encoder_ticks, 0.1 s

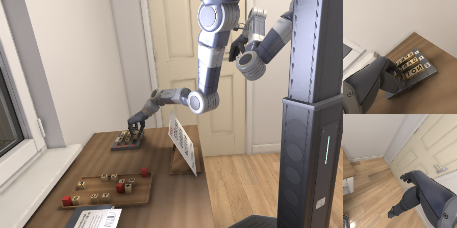R joints -66 50 72 128 -37 -97 -36, 422 -165 335, 0 0 -100, 100 0 0, 96, tips 15 -12 123, 21 106 124, 4 106 125, -13 107 122, -28 104 102. L joints 17 19 -7 60 -41 -55 69, 534 407 42, 8 14 -99, -47 -87 -16, 6, tips 15 -33 124, 16 -63 125, 6 -45 63, -10 -42 56, -22 -42 51. Torso joints 688. Base. Camera -587 724 550, 85 -40 -34, -46 -88 -10
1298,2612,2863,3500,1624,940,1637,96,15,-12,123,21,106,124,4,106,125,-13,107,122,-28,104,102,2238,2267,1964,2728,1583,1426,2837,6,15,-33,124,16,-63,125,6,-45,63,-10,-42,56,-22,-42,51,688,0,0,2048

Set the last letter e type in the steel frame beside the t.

1298,2612,2863,3499,1624,940,1638,96,15,-12,123,21,106,124,4,106,125,-13,107,122,-28,104,102,2247,2289,1978,2713,1645,1418,2782,0,17,-46,120,17,-50,120,6,-45,63,-10,-42,57,-21,-41,52,688,0,0,2048
